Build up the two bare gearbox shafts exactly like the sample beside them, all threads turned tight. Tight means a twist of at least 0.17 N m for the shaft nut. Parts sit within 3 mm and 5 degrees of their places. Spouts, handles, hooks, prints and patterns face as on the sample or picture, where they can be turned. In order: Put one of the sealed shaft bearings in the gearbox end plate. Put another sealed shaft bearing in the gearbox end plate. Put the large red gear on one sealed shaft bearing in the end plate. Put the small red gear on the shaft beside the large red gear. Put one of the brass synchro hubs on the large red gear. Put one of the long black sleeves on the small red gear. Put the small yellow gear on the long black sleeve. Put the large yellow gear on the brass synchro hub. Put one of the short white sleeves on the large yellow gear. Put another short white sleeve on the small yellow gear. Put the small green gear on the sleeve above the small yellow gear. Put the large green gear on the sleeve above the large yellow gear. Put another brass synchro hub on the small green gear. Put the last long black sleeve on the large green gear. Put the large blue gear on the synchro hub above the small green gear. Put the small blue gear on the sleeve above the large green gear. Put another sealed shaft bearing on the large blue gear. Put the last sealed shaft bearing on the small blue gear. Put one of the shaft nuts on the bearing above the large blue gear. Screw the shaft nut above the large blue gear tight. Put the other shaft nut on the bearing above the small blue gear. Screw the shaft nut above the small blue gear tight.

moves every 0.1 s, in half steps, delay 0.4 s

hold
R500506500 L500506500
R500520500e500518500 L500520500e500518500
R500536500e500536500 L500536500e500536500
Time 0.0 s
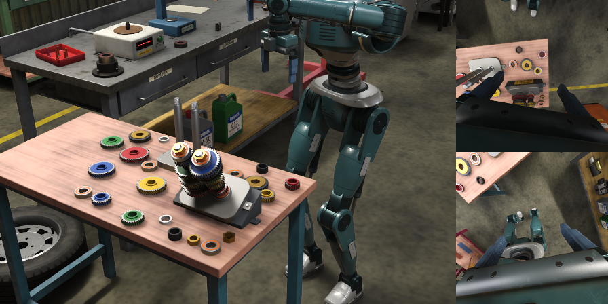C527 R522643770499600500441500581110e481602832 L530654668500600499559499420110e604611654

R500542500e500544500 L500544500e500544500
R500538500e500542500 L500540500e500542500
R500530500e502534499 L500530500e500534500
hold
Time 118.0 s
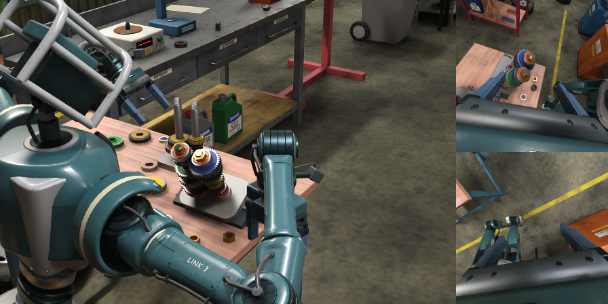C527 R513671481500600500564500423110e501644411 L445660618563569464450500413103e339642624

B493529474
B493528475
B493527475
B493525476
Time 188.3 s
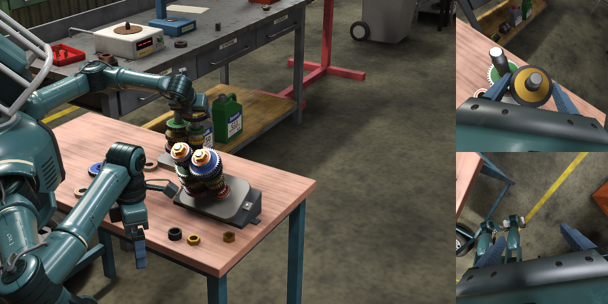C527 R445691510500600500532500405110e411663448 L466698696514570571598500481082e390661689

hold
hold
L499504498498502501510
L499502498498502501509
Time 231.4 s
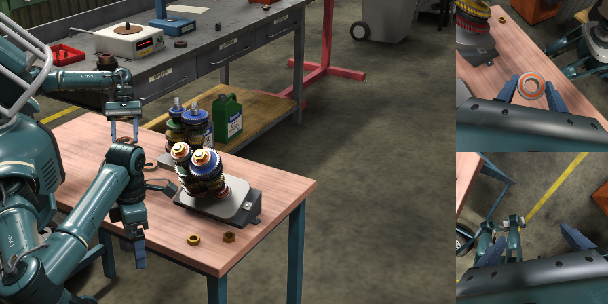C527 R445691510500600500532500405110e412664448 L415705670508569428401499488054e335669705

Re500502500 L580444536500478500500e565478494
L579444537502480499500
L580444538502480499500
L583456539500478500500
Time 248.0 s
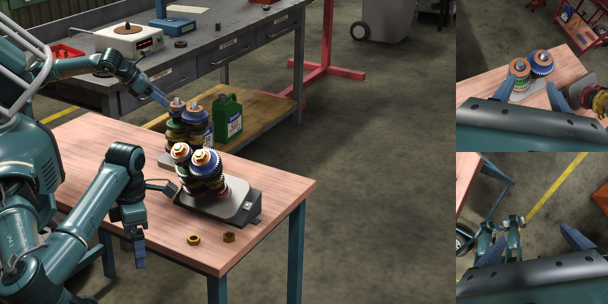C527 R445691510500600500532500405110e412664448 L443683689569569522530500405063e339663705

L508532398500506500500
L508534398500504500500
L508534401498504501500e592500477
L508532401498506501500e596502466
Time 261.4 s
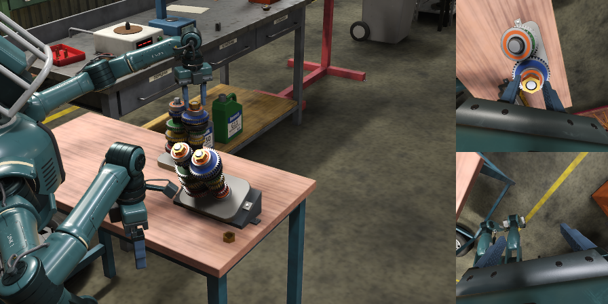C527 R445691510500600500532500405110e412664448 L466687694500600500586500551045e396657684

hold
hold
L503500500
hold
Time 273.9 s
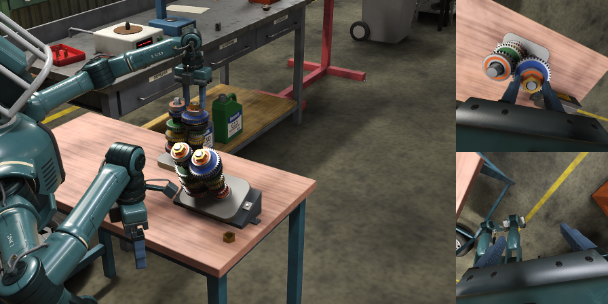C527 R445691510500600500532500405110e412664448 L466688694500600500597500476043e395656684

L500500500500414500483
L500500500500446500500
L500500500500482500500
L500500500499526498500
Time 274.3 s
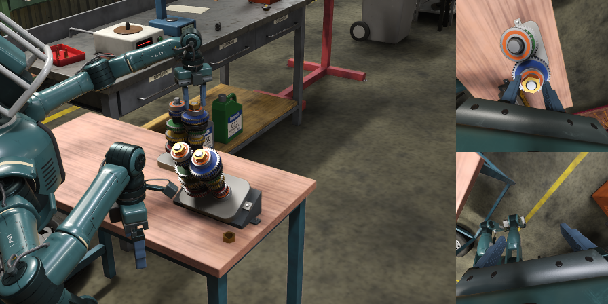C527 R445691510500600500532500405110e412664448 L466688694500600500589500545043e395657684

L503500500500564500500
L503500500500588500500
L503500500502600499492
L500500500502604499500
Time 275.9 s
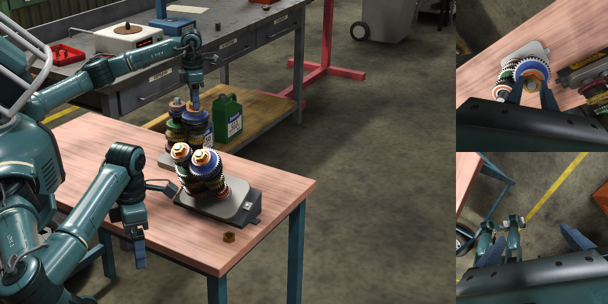C527 R445691510500600500532500405110e412664448 L466688694500600500503500400031e395656685

L498500501500602500500
L498500501500602500500
L500500503500604500500
L500500503500604500500
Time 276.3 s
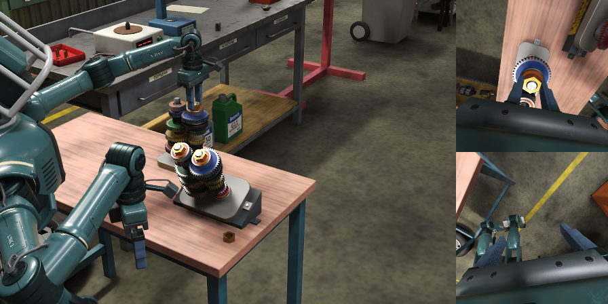C527 R445691510500600500532500405110e412664448 L466688694500600500432500426031e395656685

L500500503500604500500
L500500503500604500500
L500500503502602499500
L500500503502602499500
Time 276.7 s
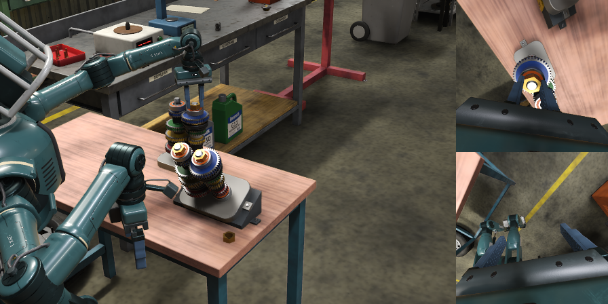C527 R445691510500600500532500405110e412664448 L466688694500600500400500495031e394655685

L501500502500602500500
L501500502500594500500
L501500502502580499500
L501500502502548499500
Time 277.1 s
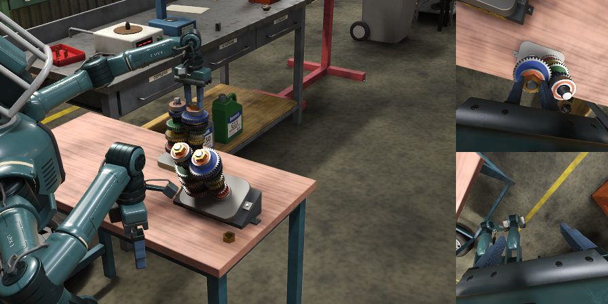C527 R445691510500600500532500405110e412664448 L466688694500600500419500558031e394655685

L501500502500518500500
hold
hold
L501500502502496499512
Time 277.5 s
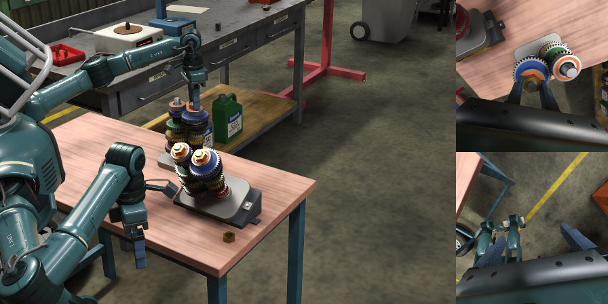C527 R445691510500600500532500405110e412664448 L466688694500600500471500596031e394655685

L501500502502488499500
L500500500500460500500
L502500499500432500500
L502500499500412500500
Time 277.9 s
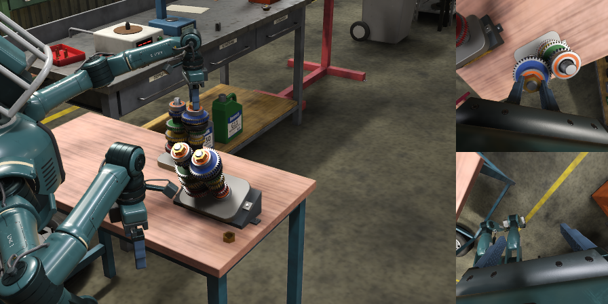C527 R445691510500600500532500405110e412664448 L466688694500600500472500596036e394655685

L500500500500402500500
L500500500500396500500
L500500500499396498500
L500500500499396498500
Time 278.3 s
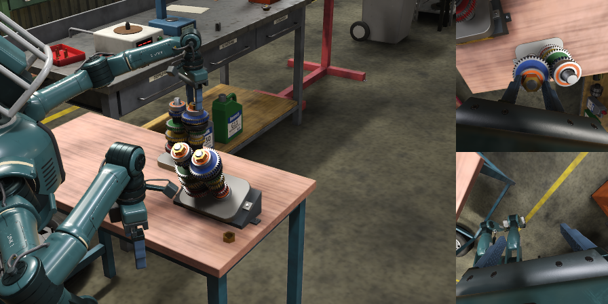C527 R445691510500600500532500405110e412664448 L466688694500600500433500574043e394655685

L498500501500396500500
L500500500500396500500
L502500499500396500500
L500500500500396500500
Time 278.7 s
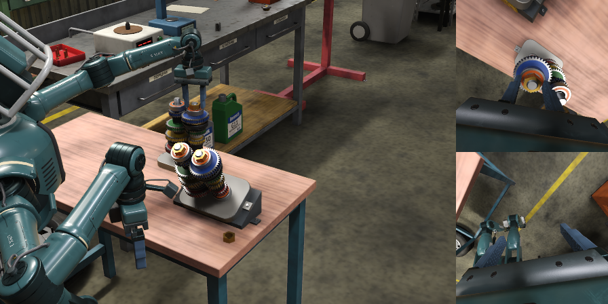C527 R445691510500600500532500405110e412664448 L466688694500600500401500516043e394655685

L500500500499396498500
L500500500499396498500
L500500500500398500500
L500500500500398500500
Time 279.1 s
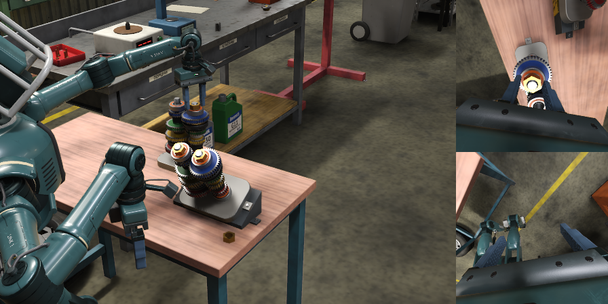C527 R445691510500600500532500405110e412664448 L466688694500600500424500435043e395655685

L500500500500396500500
L500500500500396500500
L500500500500396500500
L500500500500396500500
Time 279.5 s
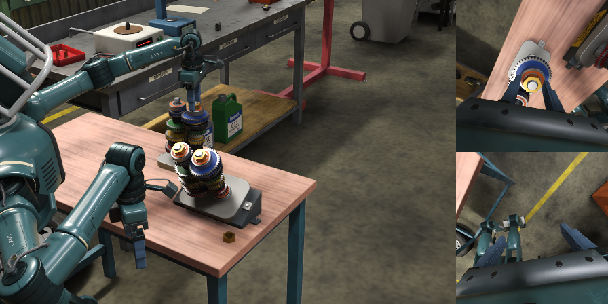C527 R445691510500600500532500405110e412664448 L466688694500600500491500400043e395656685

L500500500500396500500
L500500500500396500500
L500500500500396500500
L500500500500396500500
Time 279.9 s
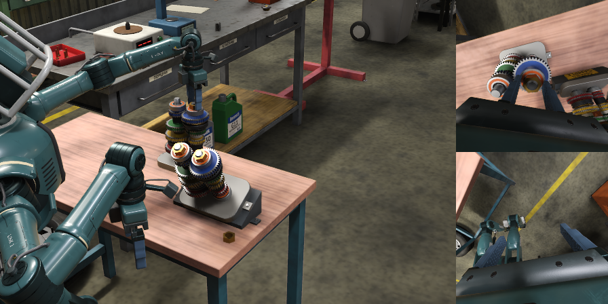C527 R445691510500600500532500405110e412664448 L466688694500600500564500423043e395656685

L500500500500396500500
L500500500500396500500
L500500500499398498500
L500500500499406498500
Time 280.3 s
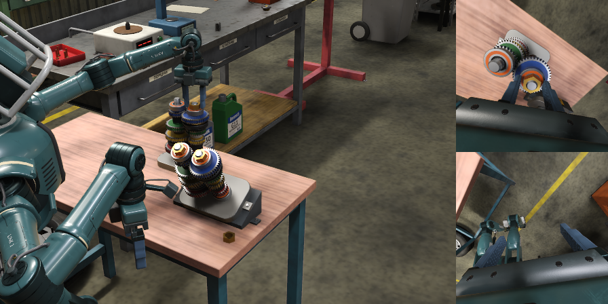C527 R445691510500600500532500405110e412664448 L466688694500600500599500490043e395656685

L498500501500420500483
L499500498500448500500
L499500498500482500500
L500500500500528500500
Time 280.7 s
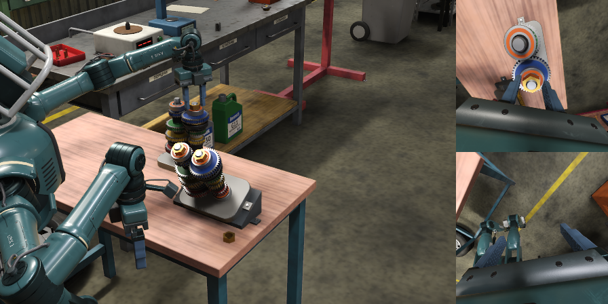C527 R445691510500600500532500405110e412664448 L466688694500600500580500560043e395657685

L500500500500566500500
L500500500500590500492
L500500500500602500500
L500500500500606500500
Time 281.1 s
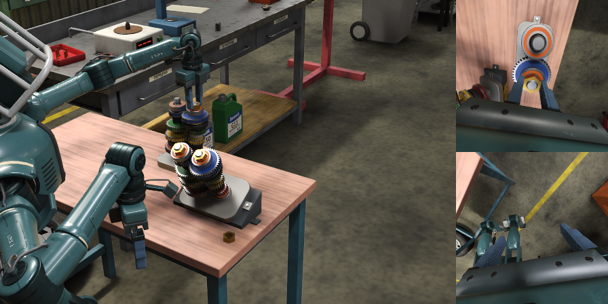C527 R445691510500600500532500405110e412664448 L466688694500600500571500571031e395657685

L500500500501606502500
L500500500500606500500
L500500500500606500500
L500500500501606502500
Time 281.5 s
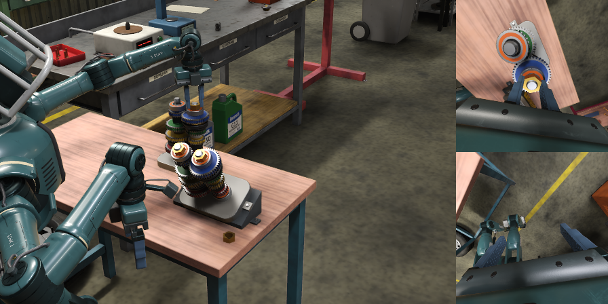C527 R445691510500600500532500405110e412664448 L466688694500600500599500516031e395657685

L500500500500608500500
L500500500502608499500
L498500501502606499500
L500500500502606499500
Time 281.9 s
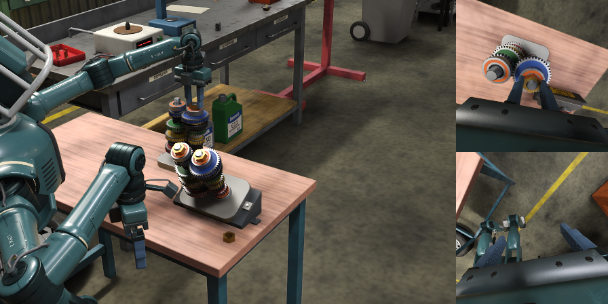C527 R445691510500600500532500405110e412664448 L466688694500600500581500441031e395656685

L500500500502606499500
L500500500502606499500
L498500501502608499500
L498500501502606499500
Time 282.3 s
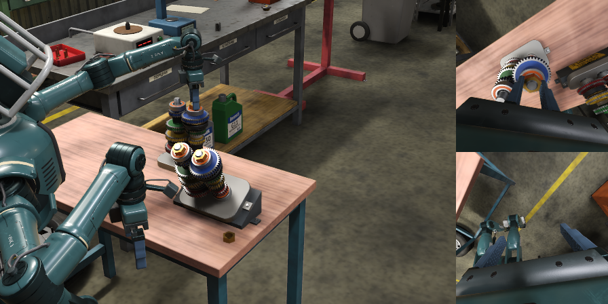C527 R445691510500600500532500405110e412664448 L466688694500600499504499400031e395656685

L498500501502606499500
L498500501502606499500
L498500501502606499500
L498500501502608499500
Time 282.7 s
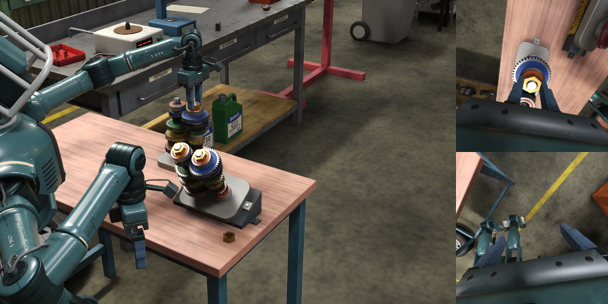C527 R445691510500600500532500405110e412664448 L466688694499600500432499427031e395656685

L498500501500606500500
L499500498500606500490
L499500496500598500490
L497500497500582500500
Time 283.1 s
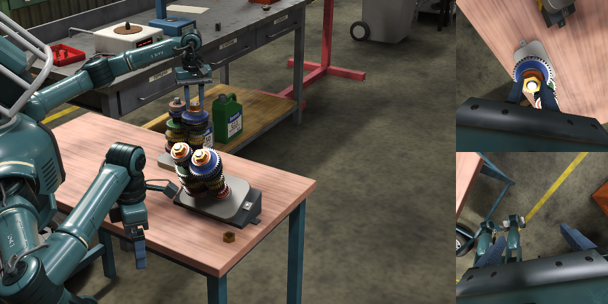C527 R445691510500600500532500405110e412664448 L466688694500600500400500494033e394655685

L499500498500568500500
L499500498500562500500
L500500500500554500500
L498500501500532500500
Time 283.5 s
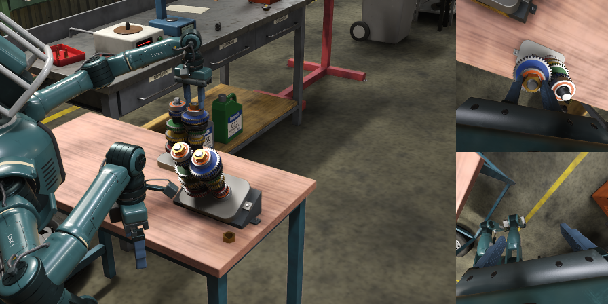C527 R445691510500600500532500405110e412664448 L466688694500600500417500556035e394655685

L497500500500514500500
hold
L497500500500506500490
L497500500500506500518
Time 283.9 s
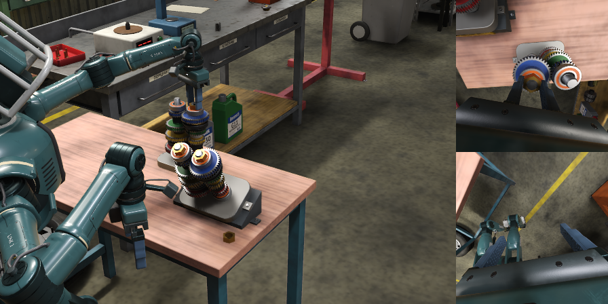C527 R445691510500600500532500405110e412664448 L466688694500600500440500580033e394655685

L497500500500502500500
L500500500500492500500
L500500500500466500500
L500500500500438500500
L500500500500418500500
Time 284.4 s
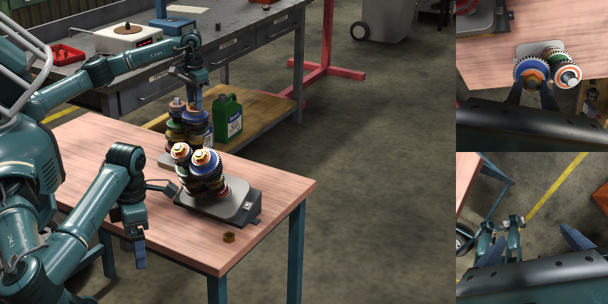C527 R445691510500600500532500405110e412664448 L466688694500600500442500581038e394655685

L500500500500408500500
L500500500500406500500
L500500500500404500500
L500500500500404500500
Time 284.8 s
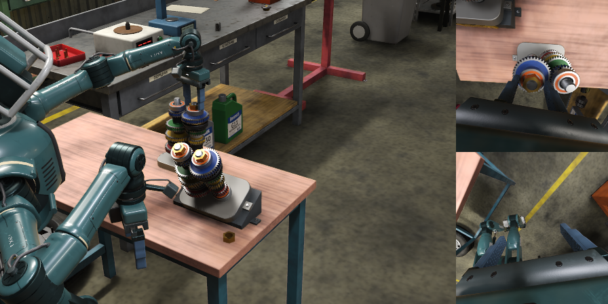C527 R445691510500600500532500405110e412664448 L466688694500600500418500558050e394655685

L500500500500404500500
L500500500500404500500
L500500500499404498500
L500500500499404498500
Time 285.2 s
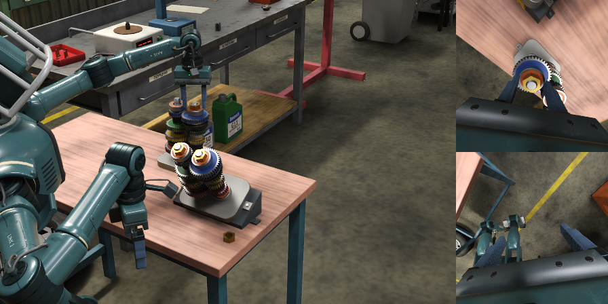C527 R445691510500600500532500405110e412664448 L466688694500600500400500491050e394655685

L500500500500406500500
L502500499500414500500
L502498499500426500500
L500484500500454500500
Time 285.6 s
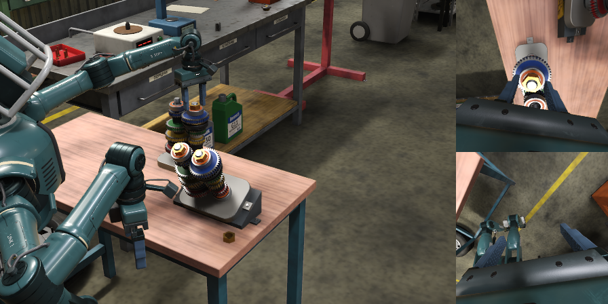C527 R445691510500600500532500405110e412664448 L466688694500600500431500427050e394656685

L502468496
L504450476499494496500
L509442454500492490500
L515454429500486484500e493480503
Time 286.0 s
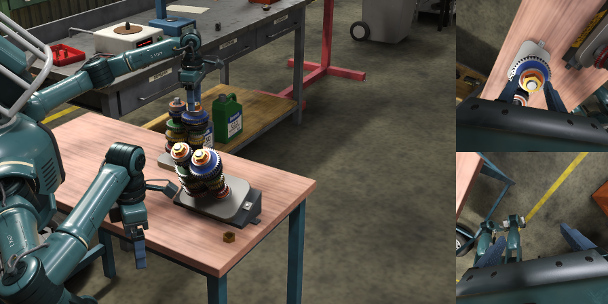C527 R445691510500600500532500405110e412664448 L466688694500600500479500402050e394656685

L518474408498484481500e486486509
L519488402498482481500
L518494401498482481500
L519496400499482480500
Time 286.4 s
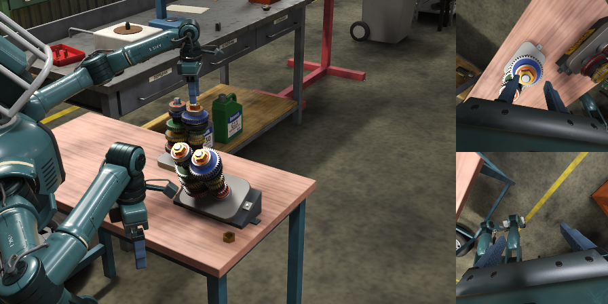C527 R445691510500600500532500405110e412664448 L467678689504600500490500401050e395652683

L519498400499480480500
L519500400501480482500
L519500400502482480500
L520498401502482480500
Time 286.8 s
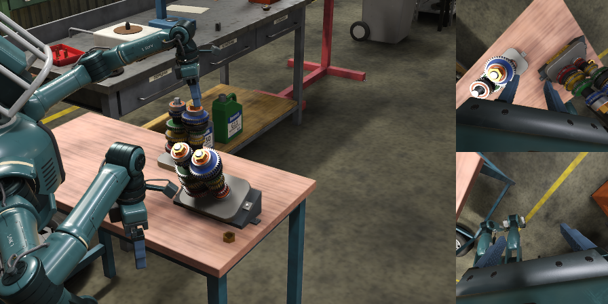C527 R445691510500600500532500405110e412664448 L471674669518598501503501400050e393650684

L519498402502480480500
L518498401503480482500
L518498401505482481500
L519498400506482482500
